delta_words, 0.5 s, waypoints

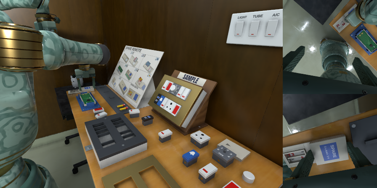R -346 330 902, 0 100 0, 89 0 45, 73. L -488 72 836, 0 100 0, 87 0 -50, 110. Base. Camera 350, 0 38 92, 100 0 0

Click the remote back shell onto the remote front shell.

R right 3 up 55 near 7 cw 3 close 8 L right 0 B500500500
